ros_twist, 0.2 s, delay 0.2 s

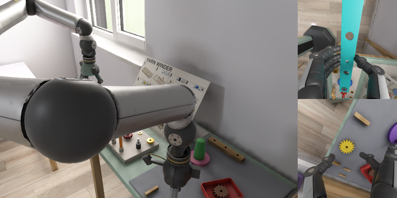R 500 -428 870, 1 0 -100, 75 66 1, 63, tips 0 -41 145, 23 100 131, 0 39 146, -23 100 131. L 494 284 916, -5 0 -100, 99 11 -5, 30, tips 0 24 145, 23 -23 146, 0 -23 146, -23 -23 146. Base. Camera 215 -770 1422, 45 76 -47, 86 -51 -1

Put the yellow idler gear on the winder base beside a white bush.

right_twist: {linear: {x: -0.005, y: 0.000, z: -0.002}, angular: {x: 0.00, y: 0.00, z: 0.00}}
right_gripper: {position: 0.064}
right_thumb: {thumb_x: 0.000, thumb_y: 0.000, thumb_z: 0.000}
right_index: {index_x: 0.000, index_y: 0.000, index_z: 0.000}
right_middle: {middle_x: 0.000, middle_y: 0.000, middle_z: 0.000}
right_ring: {ring_x: 0.000, ring_y: 0.000, ring_z: 0.000}
left_twist: {linear: {x: 0.000, y: 0.000, z: 0.000}, angular: {x: 0.00, y: 0.00, z: 0.00}}
left_gripper: {position: 0.015}
left_thumb: {thumb_x: 0.000, thumb_y: 0.000, thumb_z: 0.000}
left_index: {index_x: 0.000, index_y: 0.000, index_z: 0.000}
left_middle: {middle_x: 0.000, middle_y: 0.000, middle_z: 0.000}
left_ring: {ring_x: 0.000, ring_y: 0.000, ring_z: 0.000}
cmd_vel: {linear: {x: 0.000, y: 0.000}, angular: {z: 0.00}}
